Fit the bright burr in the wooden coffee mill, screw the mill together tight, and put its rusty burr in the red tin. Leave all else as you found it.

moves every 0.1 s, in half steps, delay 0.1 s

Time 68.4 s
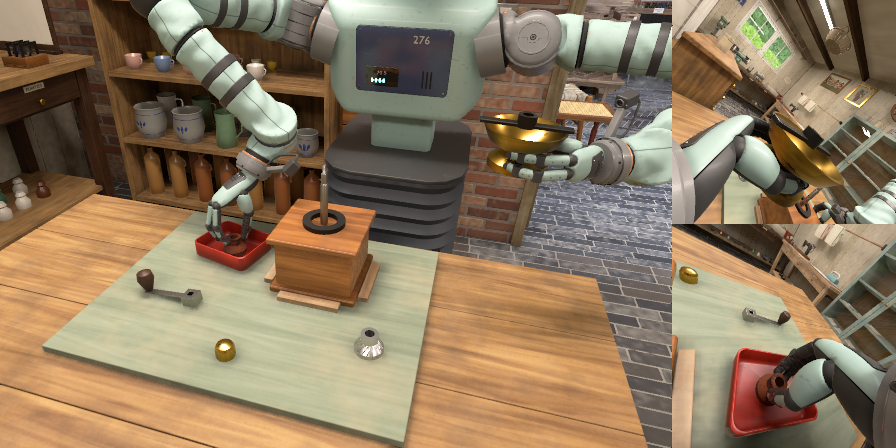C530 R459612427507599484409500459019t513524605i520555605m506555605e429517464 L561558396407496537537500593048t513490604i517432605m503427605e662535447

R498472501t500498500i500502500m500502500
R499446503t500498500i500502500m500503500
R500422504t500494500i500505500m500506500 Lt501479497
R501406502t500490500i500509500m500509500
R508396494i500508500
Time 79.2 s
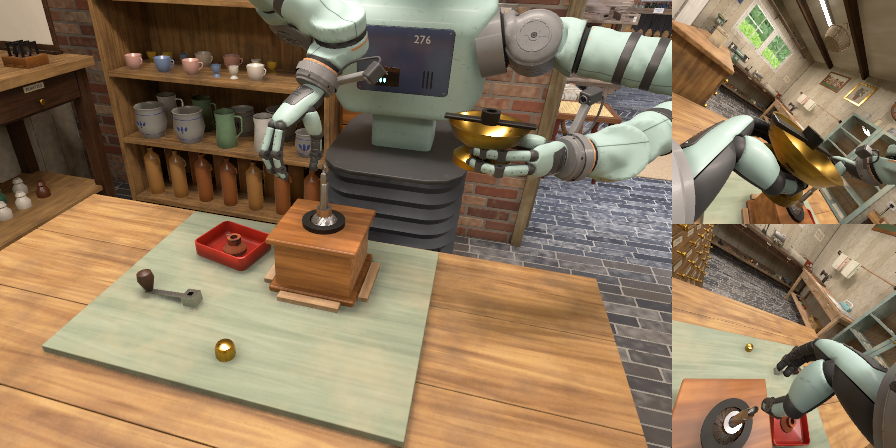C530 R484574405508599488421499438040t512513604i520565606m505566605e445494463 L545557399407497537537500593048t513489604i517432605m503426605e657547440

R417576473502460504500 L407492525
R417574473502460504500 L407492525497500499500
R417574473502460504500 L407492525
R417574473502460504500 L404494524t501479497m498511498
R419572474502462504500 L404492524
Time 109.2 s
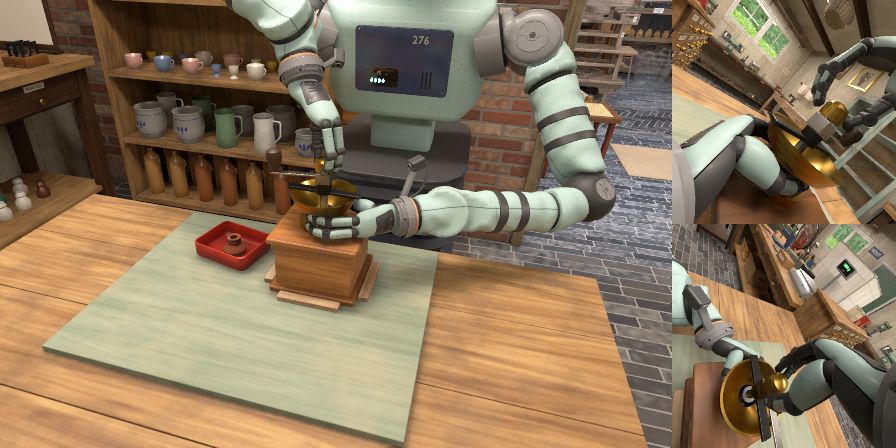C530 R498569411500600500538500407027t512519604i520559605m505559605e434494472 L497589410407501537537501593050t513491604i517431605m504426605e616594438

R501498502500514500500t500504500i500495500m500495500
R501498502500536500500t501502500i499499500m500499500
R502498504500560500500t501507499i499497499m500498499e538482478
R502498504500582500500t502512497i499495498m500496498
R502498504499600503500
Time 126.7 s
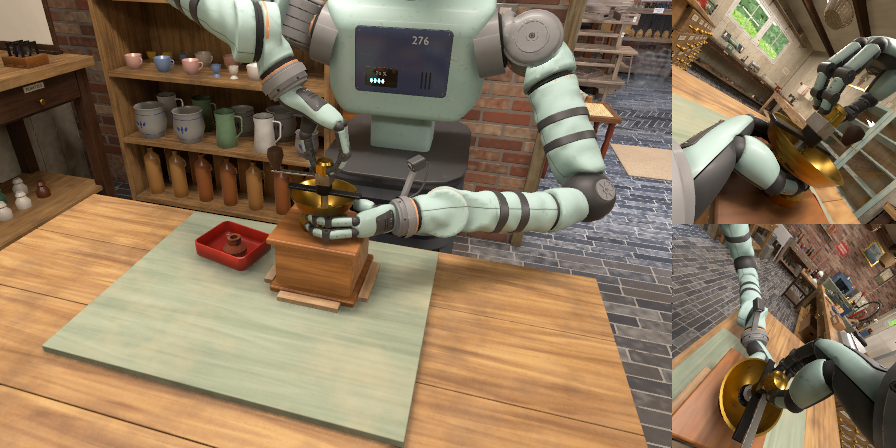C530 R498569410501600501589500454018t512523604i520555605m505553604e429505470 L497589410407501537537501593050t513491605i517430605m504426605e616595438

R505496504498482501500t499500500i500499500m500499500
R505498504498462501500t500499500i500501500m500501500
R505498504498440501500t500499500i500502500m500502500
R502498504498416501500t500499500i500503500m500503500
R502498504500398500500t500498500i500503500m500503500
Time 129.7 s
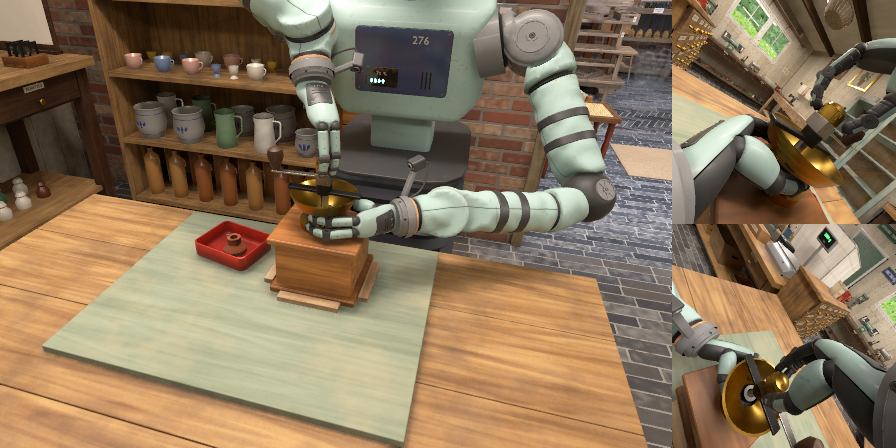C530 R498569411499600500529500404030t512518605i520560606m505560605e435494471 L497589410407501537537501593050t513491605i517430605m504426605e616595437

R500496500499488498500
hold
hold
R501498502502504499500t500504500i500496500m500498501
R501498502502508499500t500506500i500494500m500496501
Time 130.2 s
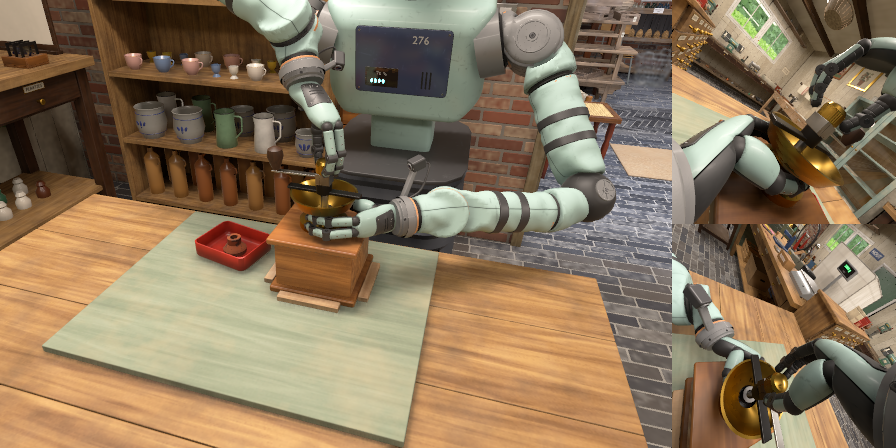C530 R498569410500600500540500408030t512518605i520560606m505560605e434495472 L497589410407501537537501593050t513491605i517430605m504426605e616595438

R501498502500510500500t500506500i500494500m500495500
R501498502500514500500t500500499i500495500m500494500
R499498503500536500500t501504499i500498499m500499499
R500498504500560500500t501509498i499497499m500498499
R502498504501582502500t501512497i499496498m500497498
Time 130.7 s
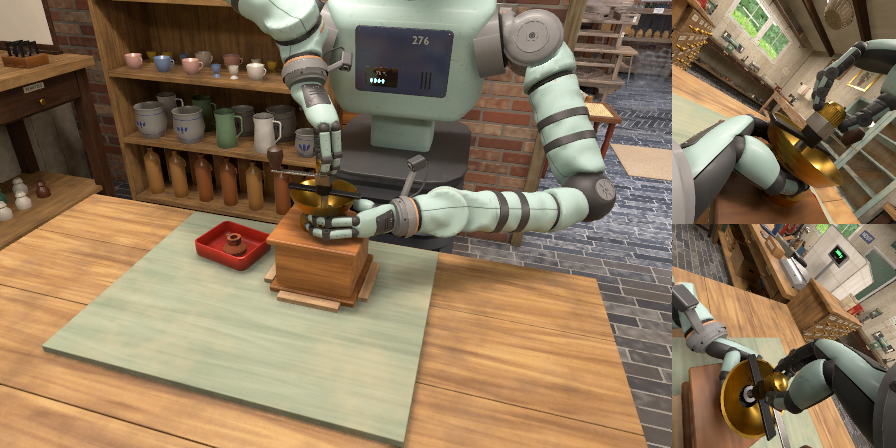C530 R498570410501600501517501402021t512521604i521555606m505555605e438493469 L497589410407501537537501593050t513491605i517430605m504426605e616595437

R501496502499600503500t501508498m500497499
R501496502499608503500t502509498i499495499
R502496504498610501500t502510498i499495499m500497499
R500496504498610501500t502512497i499494498m500496498
R500496504501610502500
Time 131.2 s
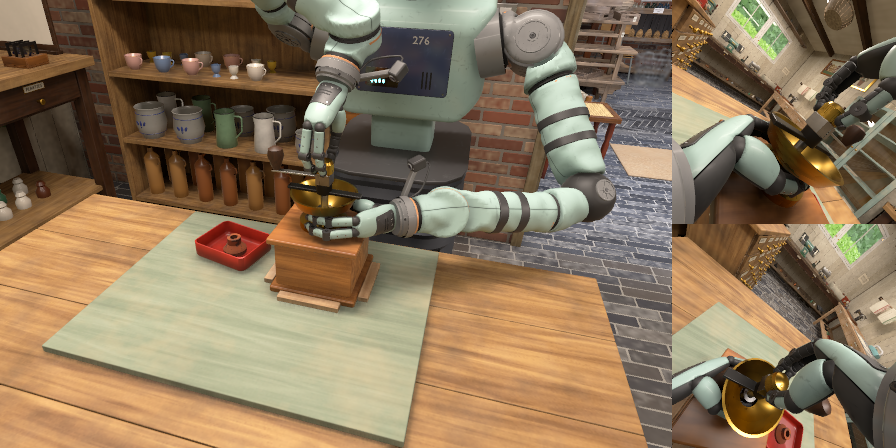C530 R498570411501600500429501430019t512523604i521555605m505554605e460489458 L497589410407501537537501593050t513491605i517430605m504426605e616595437

R502496504501610502500
R502496504501608502500
R500496504500608500500
R500496504500608500500
R502496504500606500500
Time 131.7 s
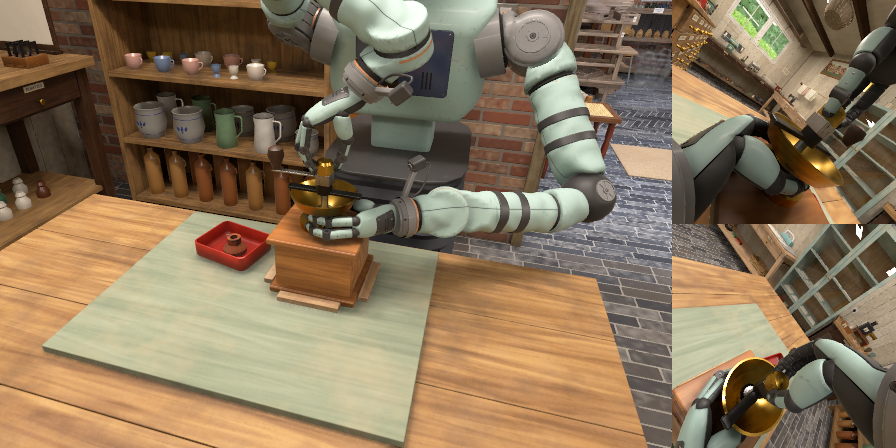C530 R498570411500600500404500527019t512523604i521555605m505555605e474496450 L497589410407501537537501593050t513491605i517430605m504426605e616595438

R502496504500606500500
R500496504500606500500t503510497i498493498
R502496504500608500500
R502496504500608500500
R500498504500608500500
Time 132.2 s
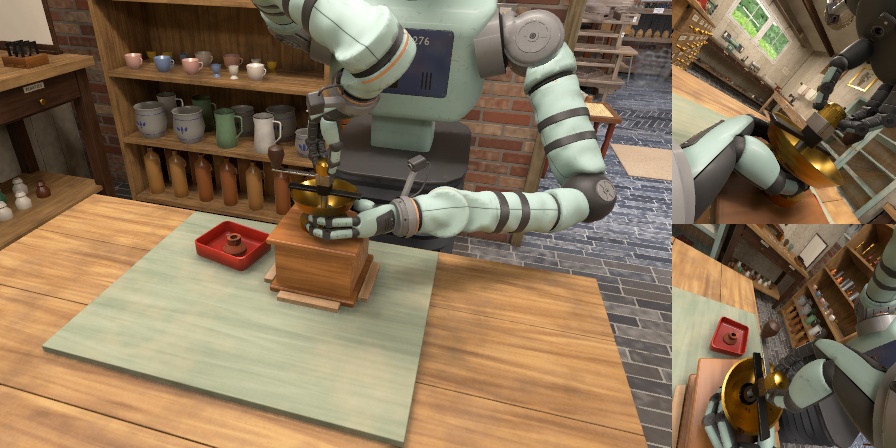C530 R499570411500600500474500597019t514524604i521556605m505554604e467507446 L497589410407501537537501593050t513491605i517430605m504426605e616595438

R499498503500608500500
R499496503501608502500
R500496504501608502500t499511497m500498499
R502496504500610500500
R501496502500610500500
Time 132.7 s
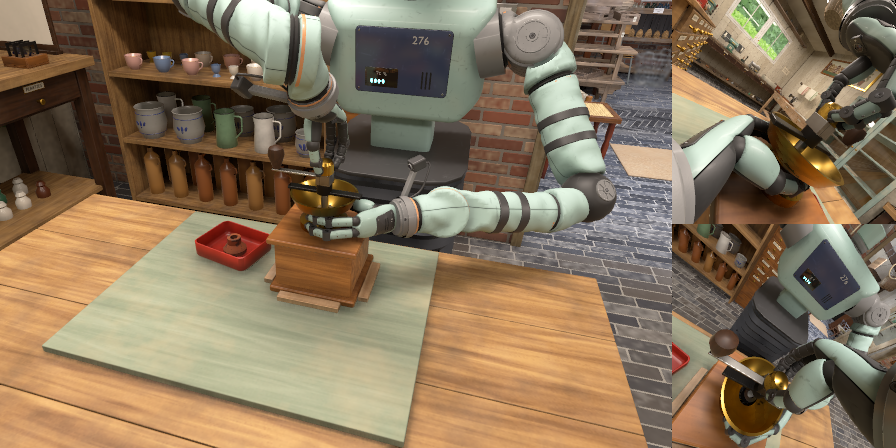C530 R499570410499600500569501572019t512523604i520555605m505554604e444516453 L497589410407501537537501593050t513491605i517430605m504426605e616595438

R499496503500610500500
R499498503500610500500t505511498m500498500e437488557
R501496502499606498500
R502496504499592498500
R502496504499572498500t508511497
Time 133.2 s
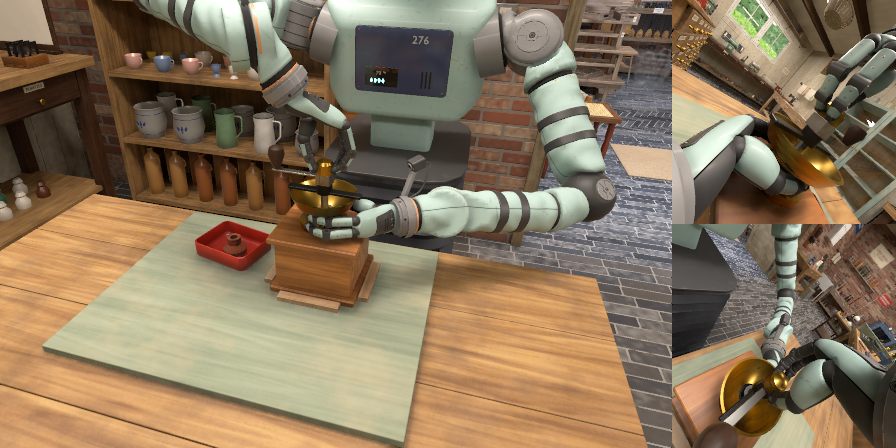C530 R498570410500600500598500479018t508523604i520555605m505553604e428511468 L497589410407501537537501593050t513491605i517430605m504426605e616594438

R503496505500540500500
R503498505t511511497
hold
hold
R502498504499494503500t508509498i499495499
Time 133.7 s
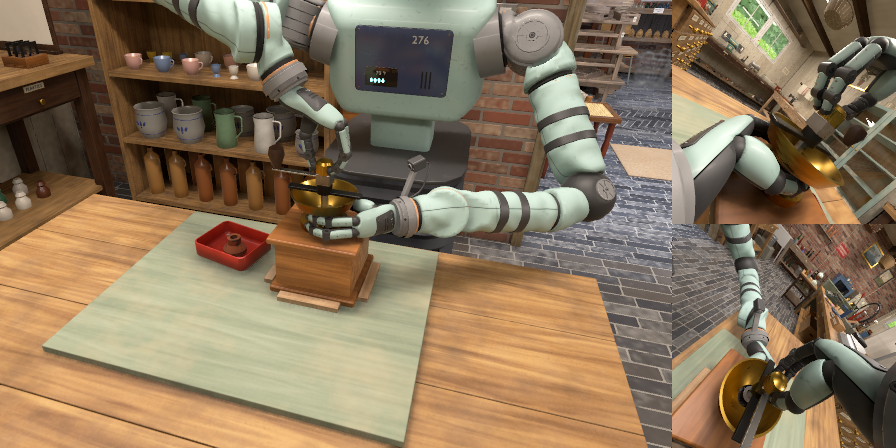C530 R498570410501600500589499455018t509523604i520554605m505553604e427508470 L497589410407501537537501593050t513491605i517431605m504427605e616594438

R503498505499486503500t502503500i500498500m500499500
R503498505501468502500t499500500i500501500m500501500
R502498504501450502500t499499500
R502500504499432503500t500499500i500502500m500502500
R504498503498420501500t500498500i500502500m500502500
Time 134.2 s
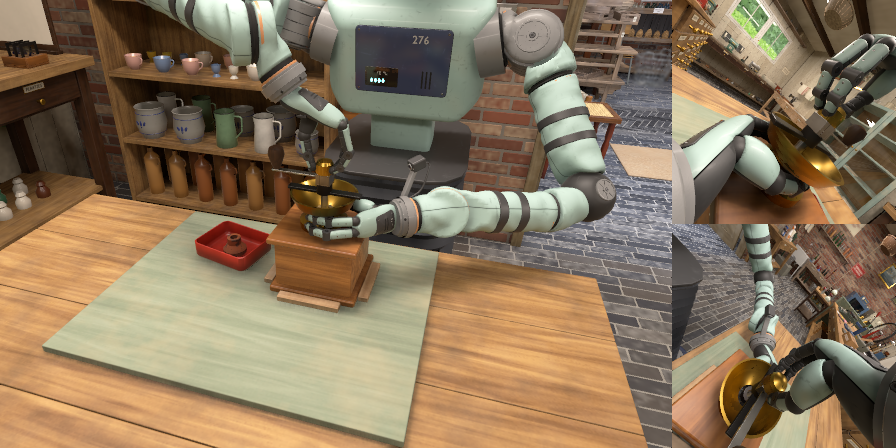C530 R498569410500600500598500482022t509521604i520556605m505554605e429514465 L497589410407501537537501593050t513491605i517430605m504426605e616594438

R504498503500426500500t500497500i500503500m500503500
R502498504500442500500i500501500
R502498504500468500500t501499500i500501500m500503500
Rt502500500i500501500
Rt503500500m500502500
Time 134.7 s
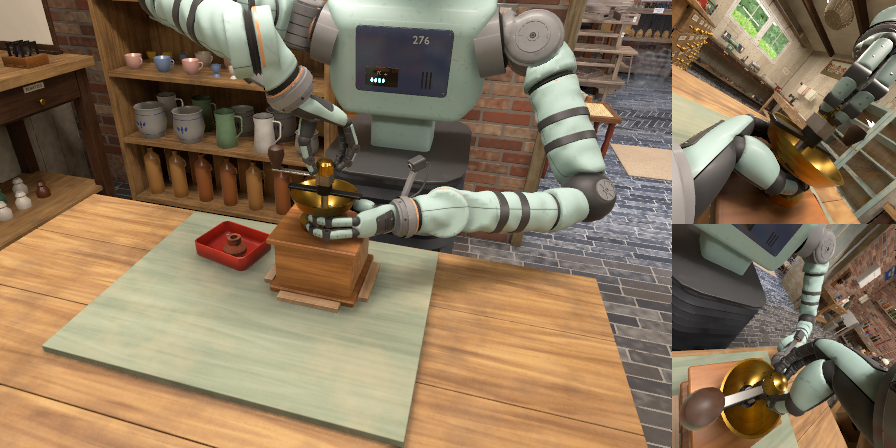C530 R499570410501600501595499533027t509519604i520558605m505558605e436516458 L497589410407501537537501593050t513491605i517430605m504426605e616595438

hold
Rt503504500i500498500m500498500 Lt501490499i501504500m499506499
R498496501t502505500i500495500m500496500 Lt502480497i501511500m499510499
Rt501500500m500496501 Lt503469492i500518497m499514497
Ri500495500m500496501 Lt503467491i500519497m499514497
Rt501500500i499500500m500498500 Li501518497m499514497
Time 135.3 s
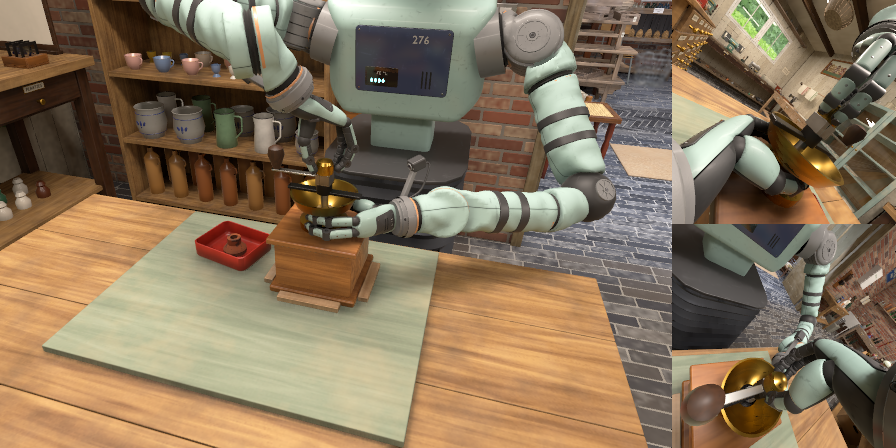C530 R499570410500600501595499532023t512520604i520556605m505556605e436516458 L497589410407501537537501593047t513489604i516432605m504427605e616595438

Rt501512497i499495498m500497498 Lt503469492
R501498502t502520494i498492497m500494496
Rt501516496i499492498m500495498
Rt502518495i499491498m500494498
Rt502521493i499489496m500493497
Rt503522492i498488496
Rt503525491i498487496m500491496
Rt503527490i498487496m499490496
R502496504500504500500t504529487i498485494m499489495
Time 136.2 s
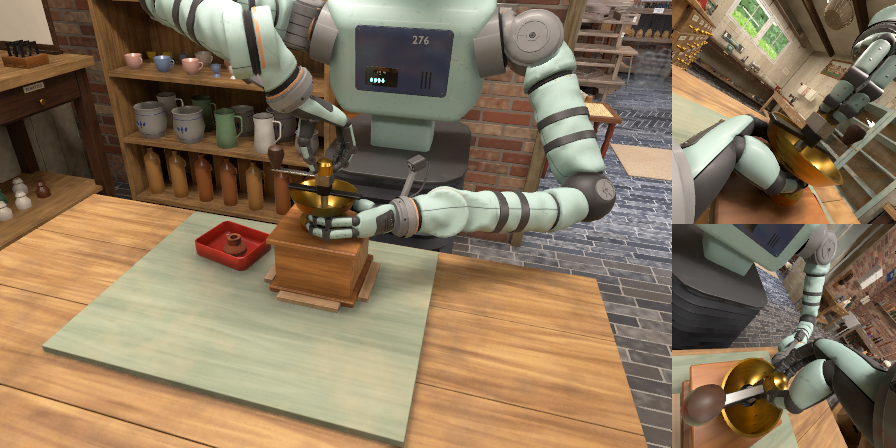C530 R498570410500600501595500532018t512523604i520554605m505553604e436516458 L497589410407501537537501593046t513489604i516433605m505427605e616595438

R502496504498528501500
R501496502498552501500
R502496504500564500500t505529488
R502496504500568500500t506525490i497487496m500491496
R501496502500568500500t508521493i497490497m500493497 L501496502
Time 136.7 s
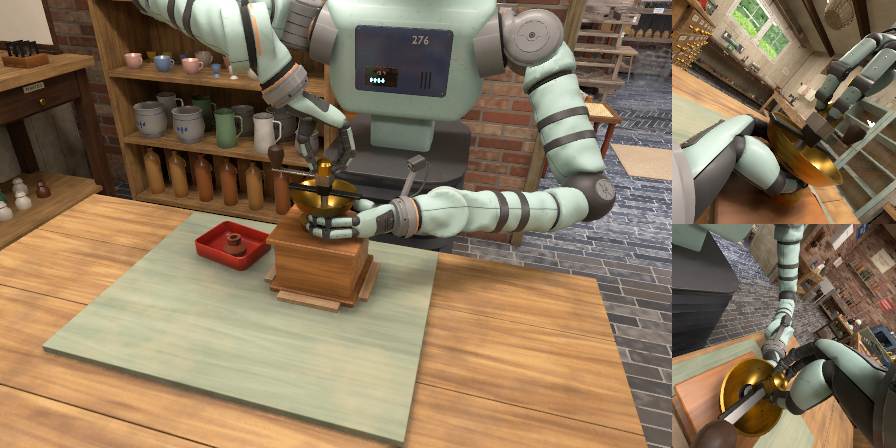C530 R498570410500600500599500487016t507525603i521553604m505552604e429514466 L497589410407501537537501593046t513488604i516433605m505427605e616595438

R501496502500562500500t511524491i497489496m500491496
R504496503499538498500t511521493i497490496m500493497e497476515
R504496503499514498500t512524491i497488496m500491496
Rt513527489i497487495m500490496
Rt514529488i497486495m499489495
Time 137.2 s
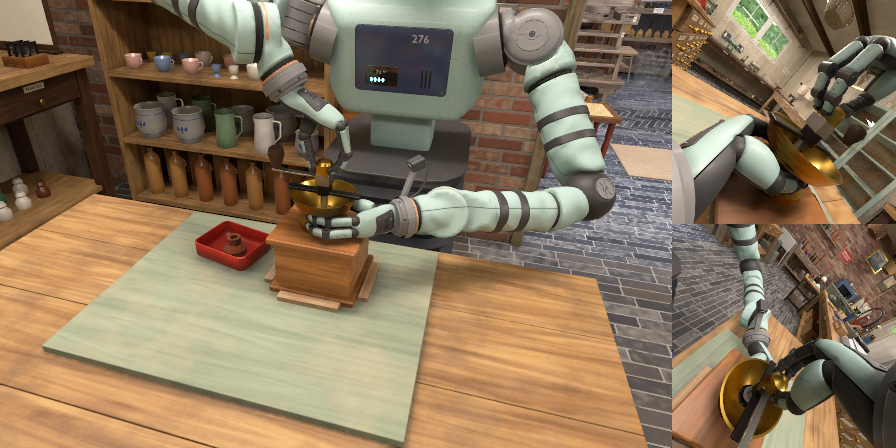C530 R498570410501600500591499458016t506524603i521553605m505552604e428509470 L497589410407501537537501593046t513489604i516433605m505427605e616594438

Rt511522492i498489496m499492496 Lt501476495i502513498m498511498
R504496503501498502500t504508498i499496499m500497499 Lt500492499i501504500m499504500
R504496503501496502500t500499500i500501500m501501500 L501496502500502500500t500501500i500499500m500499500
Rt500499500i500502500m501502500 Lt500501500i500499500m500499500
R501494502t501499500i500502500m500502500 L501496502498498501500t500501500i500498500m500498500
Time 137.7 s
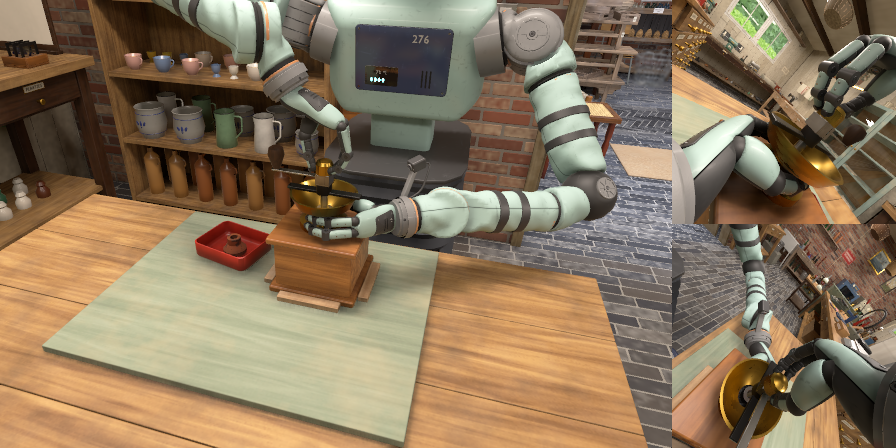C530 R498570410500600500592500460019t505522603i521554605m505553604e428509469 L497589410407501538538501593050t513491604i516431605m505425605e616593437

R501478502t501499500i500503500m500503500 Lt500501500i500498500m500498500
R502460504t502495500i500506500m500506500 L504496503t500506500i501494500m500494500
R500448504t505488501i499511501m500512501 L516496496t500513500i502488500m499490500
R497440504500496500500t505490501i499510501m500511501 L529496490t500518499i502481499m499487500
R491440509500478500500i499507500 L540494486t500514498i501484498m499491500
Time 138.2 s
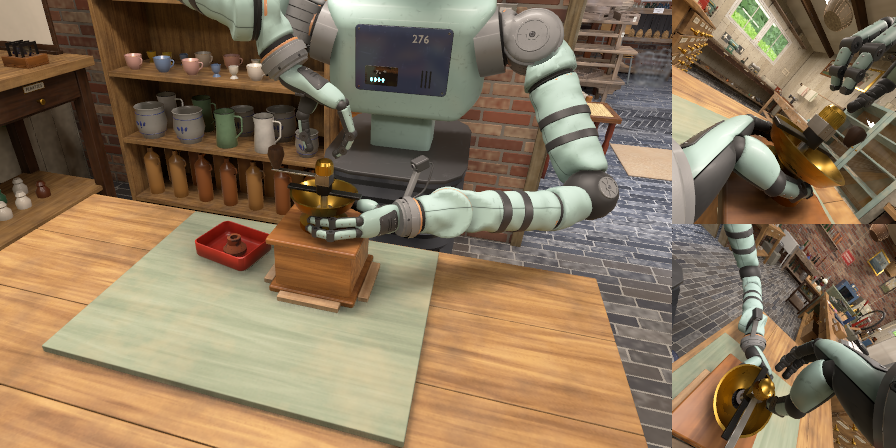C530 R498559410500600500592500461040t510512604i520565606m505565605e428505471 L500589409407501537537502593076t513504604i517417605m504415606e618593437

R482446514500458500500t502498500 L549494482t500507499i501494499
R478454518500446500500 L564494476
R476462519500440500500t501500500m500501500 L579492471
R477464521501440502500t501500500 L585480468t500499500i500501500
R479466520503444501500 L581468470
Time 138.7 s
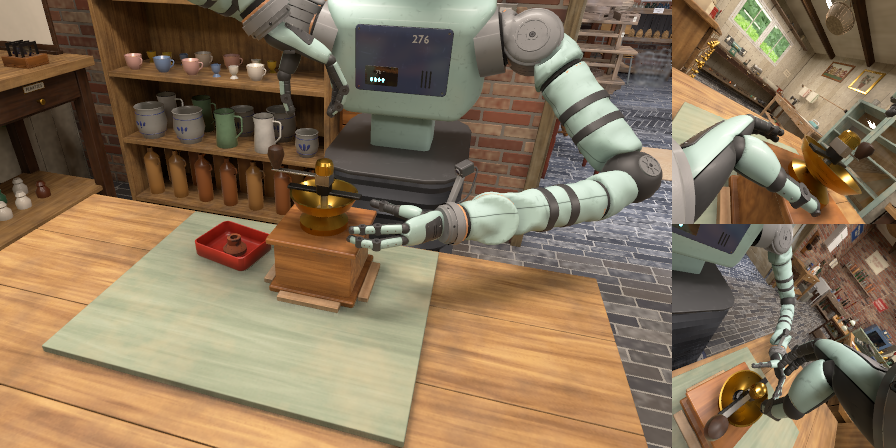C530 R492547414500600500600500509045t512511604i520568605m505568605e429505470 L519587402407501537537501593081t513511603i518411604m504410605e635580435

R481472516502454499500 L566466475500500500500
R487480514500466500500 L547472483
R491488509501482502500 L523482493
hold
L499496503
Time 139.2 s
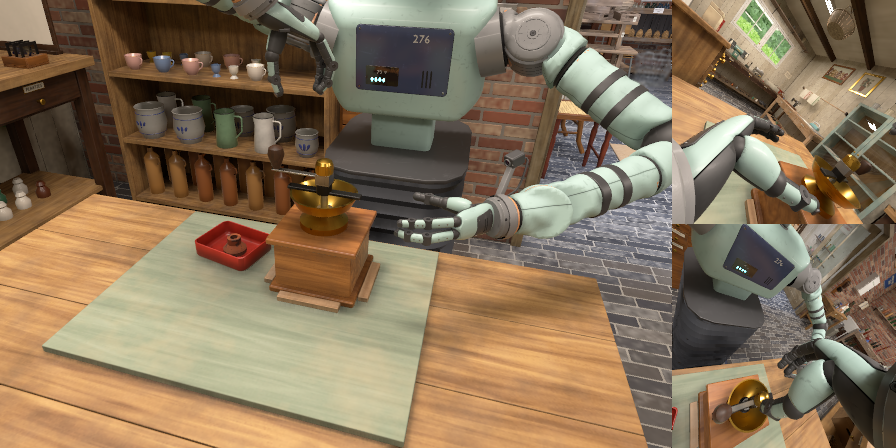C530 R489543417500600500594500534045t512511604i520568605m505568605e431504468 L529581397407501537537501593081t513510603i518411604m504410605e643569434

hold
hold
hold
L499498503
hold
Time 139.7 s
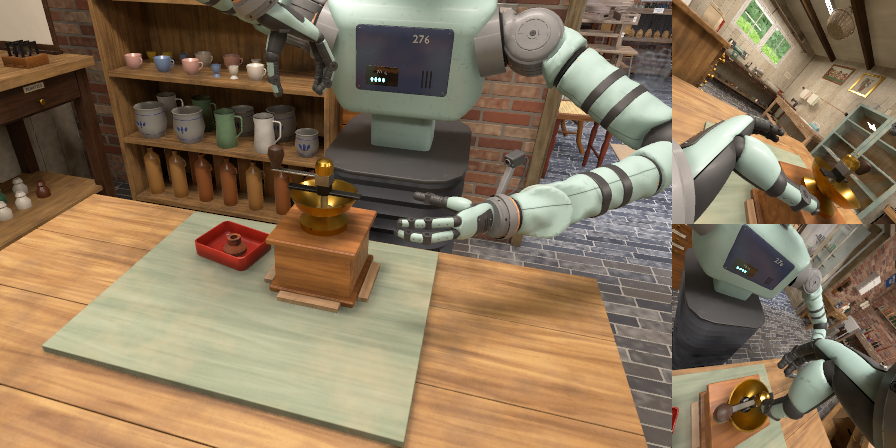C530 R489543417500600501594500534045t512511604i520568605m505568605e431504468 L529581397407501537537501593081t513510603i518411604m504410605e643570434

L499498503
hold
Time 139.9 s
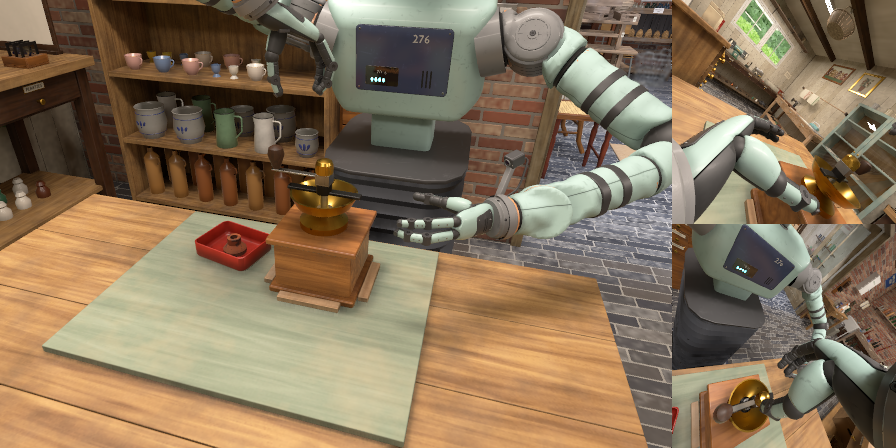C530 R489543417500600501594500534045t512511604i520568605m505568605e431504468 L529581397407501537537501593081t513510603i518411604m504410605e643570434

hold
hold
hold
hold
hold
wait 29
done
